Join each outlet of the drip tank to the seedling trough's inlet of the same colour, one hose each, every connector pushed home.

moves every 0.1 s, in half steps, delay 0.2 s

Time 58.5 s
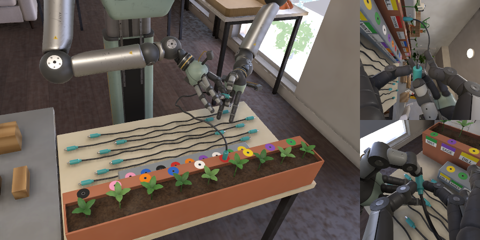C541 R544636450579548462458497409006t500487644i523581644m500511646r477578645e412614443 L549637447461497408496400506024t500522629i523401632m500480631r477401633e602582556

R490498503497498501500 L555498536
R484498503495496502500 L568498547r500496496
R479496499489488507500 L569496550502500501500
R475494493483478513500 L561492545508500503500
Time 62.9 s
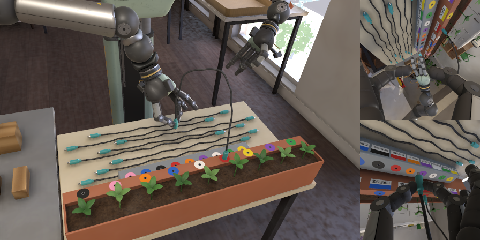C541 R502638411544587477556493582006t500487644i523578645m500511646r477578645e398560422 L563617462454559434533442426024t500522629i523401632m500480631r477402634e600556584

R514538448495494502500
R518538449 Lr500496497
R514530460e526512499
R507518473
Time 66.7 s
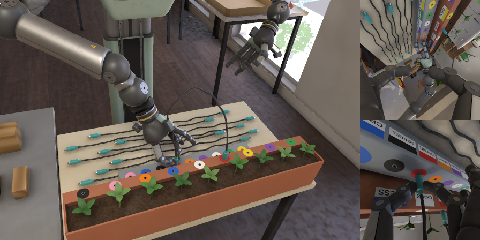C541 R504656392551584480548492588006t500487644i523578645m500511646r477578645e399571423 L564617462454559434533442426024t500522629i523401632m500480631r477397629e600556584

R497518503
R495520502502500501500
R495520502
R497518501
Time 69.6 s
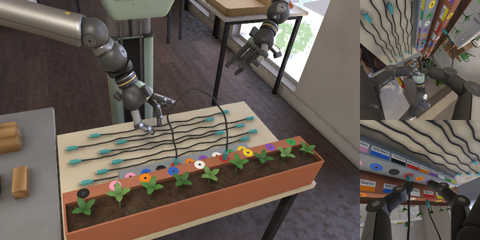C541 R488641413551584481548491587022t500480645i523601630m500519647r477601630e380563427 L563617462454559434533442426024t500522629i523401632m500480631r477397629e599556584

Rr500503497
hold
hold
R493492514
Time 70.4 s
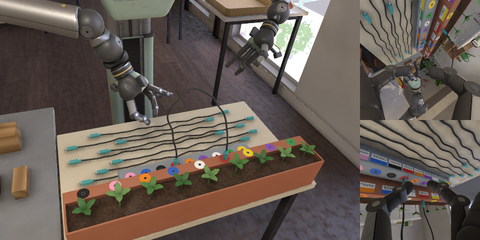C541 R484639420551584481548491587022t500480645i523603629m500519647r477600631e376562428 L564617462454559434533442426024t500522629i523401632m500480631r477397629e600556584

R485484537
R491492520
hold
R497498501
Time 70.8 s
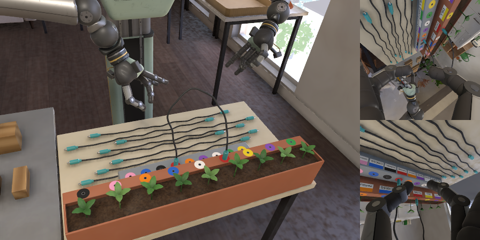C541 R480634431550584481548491587022t500480645i523603629m500519647r477600631e372560430 L563617462454559434533442426024t500522629i523401632m500480631r477397629e600556584

hold
Li500496496
Lt500506506m500494506
Lt500520515m500477515
Lt500541517m500458516
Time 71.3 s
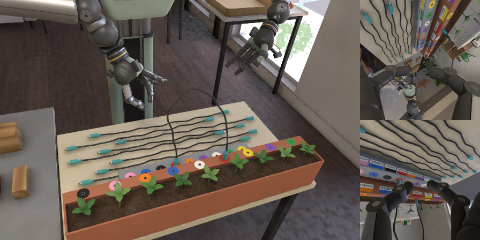C541 R480634431550584481548491587022t500480645i523603629m500519647r477600631e372560430 L563617462454559434533442426025t500523630i523401632m500479632r477397629e600556584

Lt500543512m500453510
Lt500537503m500467502
Lm500483498
Lt500511497
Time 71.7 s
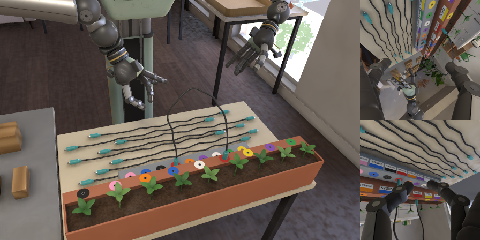C541 R480634431550584481548491587022t500480645i523603629m500519647r477600631e372560430 L563617462454559434533442426107t500560648i523401632m500435649r477397629e600556584

hold
Rt500499500
Rt500491503m500508502
Rt500477506m500525505 Lt500501500
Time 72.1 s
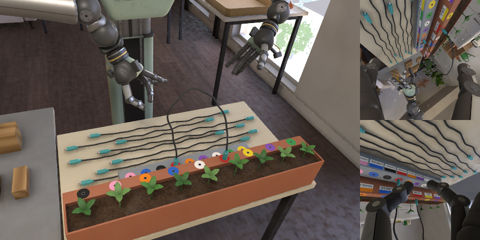C541 R480634431550584481548491587022t500480645i523603629m500519647r477600631e372560430 L563617462454559434533442426126t500575645i523401632m500426647r477397629e600556584

Rt500456503m500543502
Rt500455499m500546498
Rt500463495m500534495
Rt500477494
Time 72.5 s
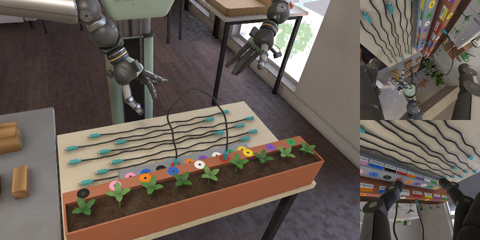C541 R480634431550584481548491587092t500447650i523603629m500556651r477600631e372560430 L563617462454559434533442426126t500576645i523401632m500426647r477397629e600556584

hold
Rt500494498m500502499
Rt500500499m500499499r500502498 L497498501498500499500t500498500i500497497m500502500
R495498502499498502500t500504500m500495500 L495498502496504499500t500495500m500505500
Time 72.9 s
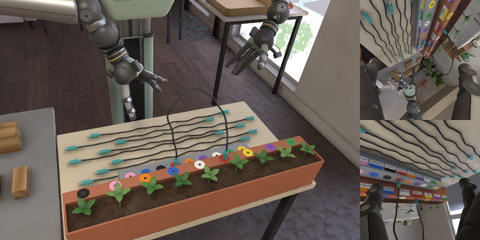C541 R480634431550584481548491587126t500426645i523603629m500574647r477600631e372560430 L563617462454559434533442426126t500576645i523401632m500426647r477397629e600556584

R489498502499496502500t500508500m500492500 L490500503495508496500t500491500m500508500
R482498502499492504500t500510500m500490500 L485500501489514494500t500490500m500510500
R476500502500490506500t500511500m500489500r500503497 L478498501483520494500t500490500i500496496m500511500
R468498501499486510500t500509500m500489500e487484508 L476498502479524493500t500491500m500511500
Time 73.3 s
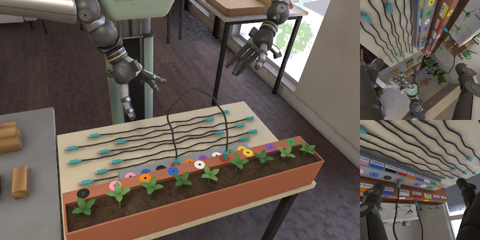C541 R479634431550585482546492588119t500431645i523603629m500567647r477599632e372560430 L562617462452558434529439426119t500569645i523402633m500433647r477397629e600556584

R461498501498484512500t500507500m500489500e482484509 L474500501480526491500t500493499m500511499
R459498502500482513500t500506500m500489500e481484510 L474500501480526491500t500494499m500511499
R458500504500482513500t500506500m500489500 L472500501480526491500t500494500m500511500
R457498502500482513500t500507499m500489496 L474498501479526493500t500493499m500511500
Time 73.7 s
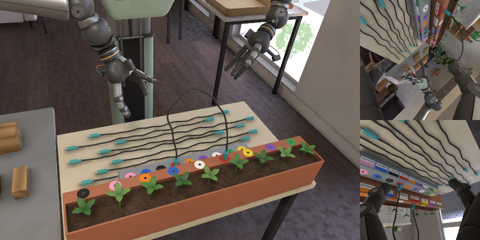C541 R471634431544589487535496594093t500442646i523603629m500552647r477599632e367557432 L557617462442551436509426433093t500559645i523402633m500448646r477397629e600557582

R459498502500482513500t500507499m500489492 L474498501479526493500t500492500m500511501
R459498502499482515500t500508499m500489487 L476500502480524491500t500491500m500512500
R458500504499482515500t500508498m500490487 L478500501482522491500t500491500m500512500
R458500504500482513500t500509495m500490491 L483498500487516495500t500491500m500512500
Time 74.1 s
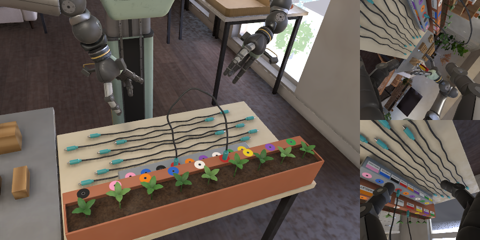C541 R463634431538592491523499597074t500448645i523603629m500540642r477599632e364555434 L552617462435546440494418444076t500552645i523402633m500459647r477397629e601558580

R459500502500482513500t500509492m500490496 L487498502492512497500t500491500m500512500
R459504502499482515500t500510489m500490498 L493498502496506499500t500491500m500511500
R461510503499482515500t500510488m500494500 Lt500491500m500505500
R465518503500482513500t500510491m500495500 Lt500490500m500504500
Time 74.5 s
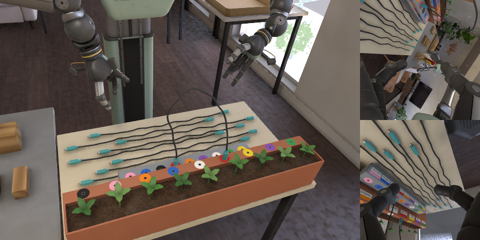C541 R454634432530595496509502600051t500459640i523603629m500527631r477599632e361554436 L549617462430544444485414452053t500543645i523402633m500473647r477397629e602560577

R469524504500482513500t500508495m500496500 Lt500489500
R469532504499480515500t500507498m500497500 Lt500488500
R471538505497482514500t500506500 Lt500498500m500502500r500501501
R473540503498482512500t500507501e513504492 Lt500492498i500497497m500513496r500503503
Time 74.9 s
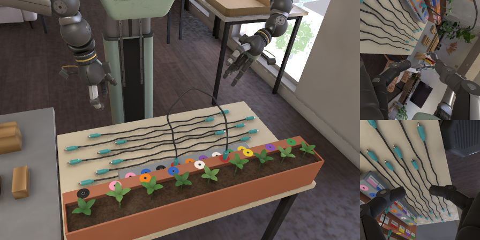C541 R447639432521598499495502600033t500470629i523603629m500521631r477599632e360554436 L549617462430543444485413452037t500533645i523402633m500478647r477397629e602560577

R473538503500482513500t500503500m500498499e514504490 Lt500498500i500495496m500501500r500501500
R473538503500482513500t500505498i500497502m500492496r500501499 Lt500495500
R471540503497482514500t500501500i500499500m500501500r500504497 Lt500497499m500499500
R473542503498482512500t500501500m500499500 Lt500497500m500496501r500496496
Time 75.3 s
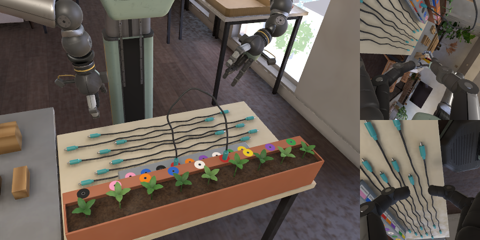C541 R440649433510599500479502598024t500476629i523602630m500518630r477599633e363556434 L549617462430543444485413452026t500526645i523400632m500482646r477400631e602559577

R478542503499484510500t500501501i500502498m500504502 Lr500496496
R480544503499486510500 Lm500497501r500496496
R484546503499490508500i500501500 Lr500496496
R490546503501494504500 Lr500496496
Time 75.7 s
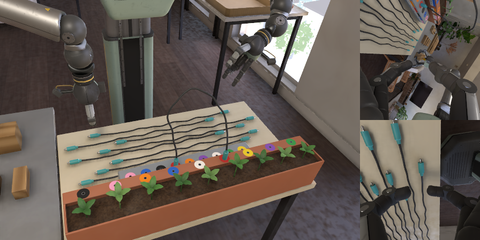C541 R435659433502600500467501594024t500477629i523602629m500519630r477602629e366560433 L549617462430543444485413452027t500524645i523398630m500479647r477401632e602560577

R493544502499496502500 Lr500496496
R496540501
R497532501
R499522502500500500500
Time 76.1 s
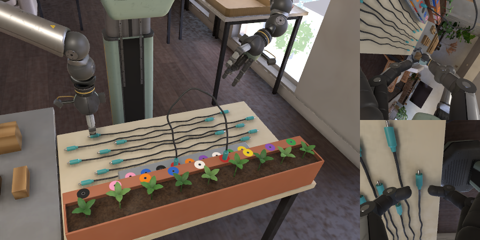C541 R433668433499600500464500593024t500478629i523603629m500520630r477603629e368564432 L549617462430543444485413452027t500523645i523398630m500479647r477401633e602560577

R499514502 Lr500496496
R499506502
hold
hold
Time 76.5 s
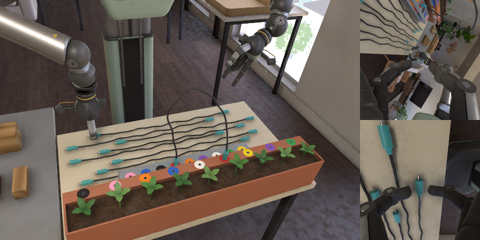C541 R433672433499600500464500593024t500478629i523602629m500520630r477603629e369567432 L549617462430543444485413452027t500523645i523398630m500479647r477402633e602560577

R497502501500502500500 Lr500496496
R497506503500506500500
R499510504500510500500
R499510502500508500500
R498510499e505502498 Lr500496496
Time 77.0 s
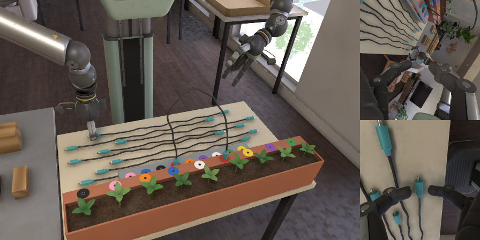C541 R433673433499600500467500594024t500478629i523602629m500520630r477603629e369568432 L549617462430543444485413452027t500523645i523398630m500479647r477402633e602560577

R497510501e505502498
R499510502e503500497
R499510502
R500510500 Lr500496496
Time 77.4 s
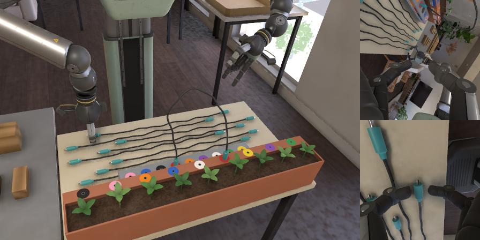C541 R433676433499600500469500595024t500478629i523602629m500520630r477603629e370569432 L549617462430543444485413452027t500523645i523398630m500479647r477402633e602560577

R499510502
R497510501
R497498501
hold
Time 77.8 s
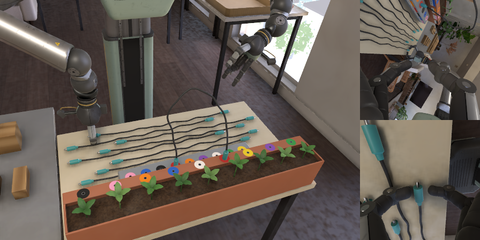C541 R433678433499600500469500595024t500478629i523602629m500520630r477603629e371570431 L549617462430543444485413452027t500523645i523398630m500479647r477403634e602559577

Lr500496496
hold
hold
hold
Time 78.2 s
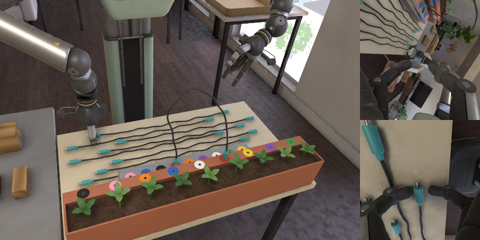C541 R433678433499600500469500595024t500478629i523602629m500520630r477603629e370569431 L549617462430543444485413452027t500523645i523398630m500479647r477403634e602560577

Rt500502500m500498500 Lr500496497
Rt500505500m500495500
Rt500505500
Rm500495500 Lr500496496
Rt500504500m500495500 Lr500496497
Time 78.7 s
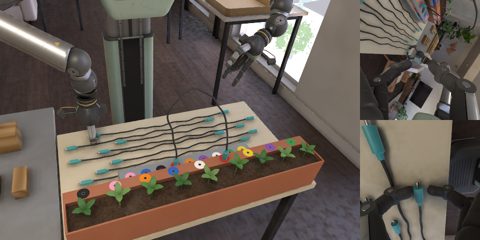C541 R433678433499600500469500595018t500481629i523602629m500517631r477603629e370569431 L549617462430543444485413452027t500523645i523398630m500479647r477401632e602560577

R499500504500502500500m500495500
Rt500504500m500495500
Rt500499500m500499500
Rt500503498i500499501m500494497r500498502
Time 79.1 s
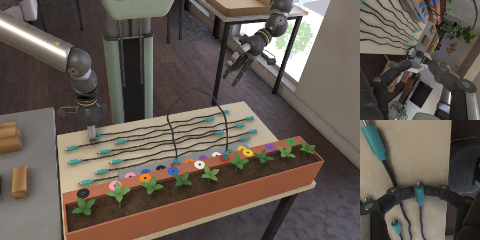C541 R433678433499600500470500595011t500483629i523602629m500512631r477603629e370569431 L549617462430543444485413452027t500523645i523398630m500479647r477398630e602559577

R497502501t500506496i500496504m500490494r500494505
Rt500508495i500492506m500487492
Rt500508496i500492506r500494505
Ri500494505m500489494r500494505
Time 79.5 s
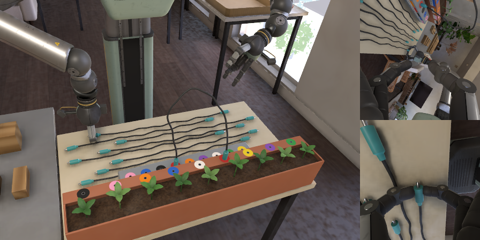C541 R433678433499600500470500595009t500484629i523600631m500510630r477600632e370570431 L549617462430543444485413452027t500523645i523398630m500479647r477397629e602560577

Ri500493504r500494505
R499502502i500493504r500493505
Rt500508496i500493504
Ri500493504m500488494
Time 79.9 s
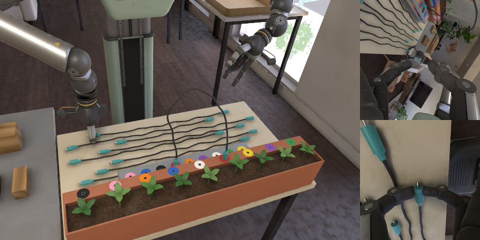C541 R433678433499600500470500595008t500484629i523591638m500510630r477593637e370570431 L549617462430543444485413452027t500523645i523398630m500479647r477397629e602560577

Ri500493504r500497502
Ri500493504r500497502
Ri500494503
hold
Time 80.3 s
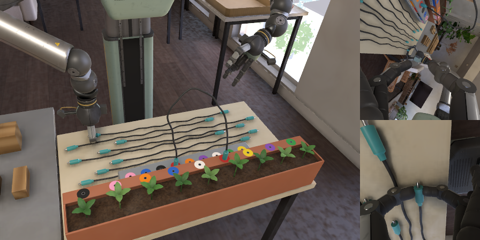C541 R433678433499600500470500595008t500484628i523583643m500510630r477588640e371570431 L549617462430543444485413452027t500523645i523398630m500479647r477397629e602560577

hold
R499496502t500510495i500500499m500486492r500501499 L485498499
R499490502501498498500t500515491i500502499m500478485r500502498 L469498498
R504474501501494496500t500518488i500501499m500474480r500501499 L444500495
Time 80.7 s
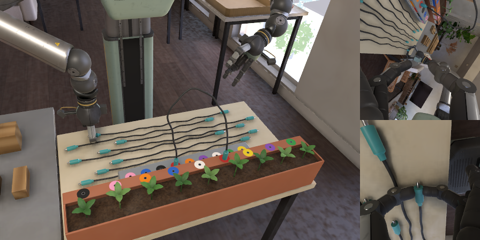C541 R433678433499600500470500595008t500484628i523578645m500510630r477586642e370570431 L548617462430543444485413452027t500523645i523398630m500479647r477397629e602560577

R512456502504488495500r500498501 L425500495
R520442503509480493500i500499501m500474480r500495503 L412498492
R529436502512474489500t500517489i500499501 L404500490
R533442503513472488500 L402500489
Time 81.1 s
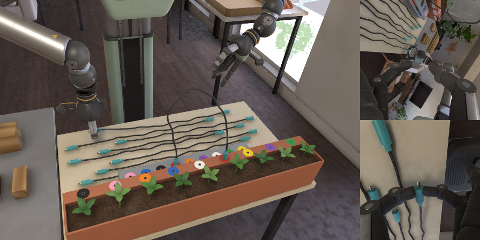C541 R435671434502600502463499593007t500486628i523579644m500510630r477586641e369567432 L536617460429543444485413452027t500523645i523398630m500479647r477397629e603561573

R537450504513470488500 L401498491
R537456504513468488500 L403498491
R537458504514468486500 L401500491e499532419
R537460504514468486500 L401500491e493534411
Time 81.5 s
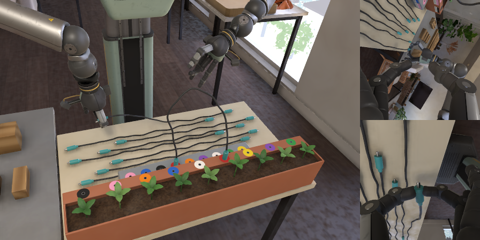C541 R443659435509599513444494582006t500486628i523578645m500510630r477582644e369562432 L515617457429543444485414452027t500523645i523398630m500479647r477397629e605567562

R535460504514468486500 L406500490e489536411
R537458504514468486500 L408504489
R538460505514468486500 L419512484
R538460505515468488500e538480482 L431524480
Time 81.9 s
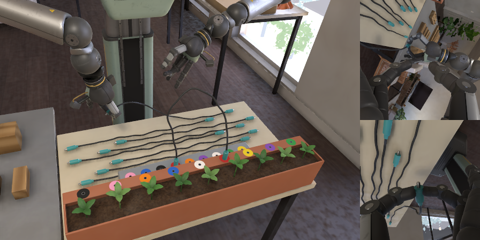C541 R451650436515596526425494565006t500486628i523578645m500510630r477582644e372559430 L494618454429543444485414452027t500523645i523398630m500479647r477397629e604575543

R538460505515468488500 L442532478
R537460504514470486500 L454536475
R534464506511472487500 L462534476
R526472505510478491500 L472526484
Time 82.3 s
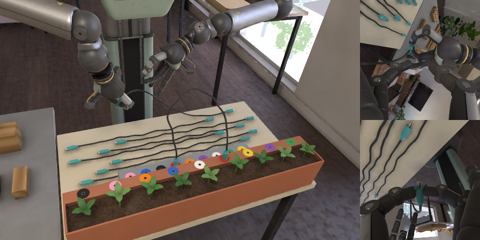C541 R460642436516591539411496545006t500486628i523578645m500510630r477582644e379555427 L480624448429544444485414452027t500523645i523398630m500479647r477397629e598584527

R516482503506486494500 L484516492
R508490503 L492508497
hold
hold
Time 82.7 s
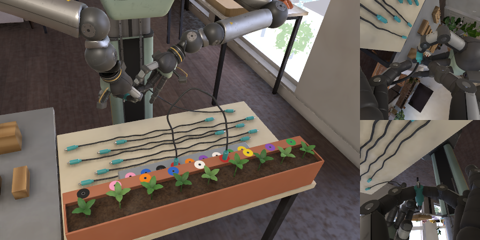C541 R465636437516587547405500532006t500486628i523578645m500510630r477582644e385553425 L474629444430544444485414452027t500523645i523398630m500479647r477397629e593590520

hold
R499500502
hold
R501500503 L502498501
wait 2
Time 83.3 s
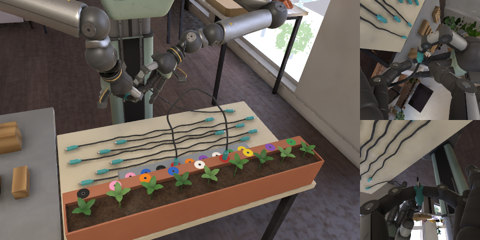C541 R465636437516587547405500532006t500486628i523578645m500510630r477582644e385553425 L474629444430544444485414452027t500523645i523398630m500479647r477397629e593591520

R499500502
hold
hold
L491504497497500501500
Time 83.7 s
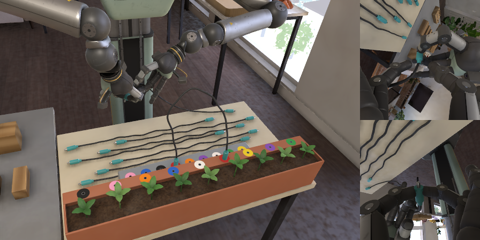C541 R465637437516587546405500532006t500486628i523578645m500510630r477582644e385553425 L475629444430544444485414452027t500523645i523398630m500479647r477397629e593590520

L482510491
L477514488497502501500
L475514487
L481510489
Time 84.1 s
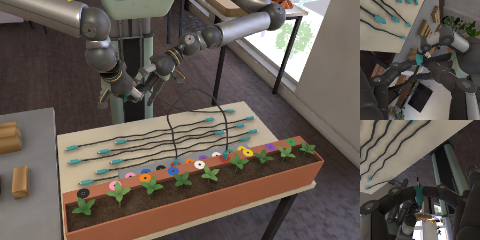C541 R465637437516587546405500532006t500486628i523578645m500510630r477582644e385553425 L472631443429542444485413453027t500523645i523398630m500479647r477397629e592592519

L486506493e490502481
hold
hold
hold
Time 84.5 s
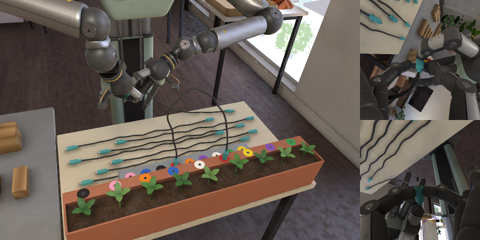C541 R465637437516587546405500532006t500486628i523578645m500510630r477582644e385553425 L468633440429542444485413454027t500523645i523398630m500479647r477397629e588595515

Lt500499500m500502500
Lt500495500m500505500
L499500502
Lm500505500
Lt500496500m500505500
Lt500496500m500505500
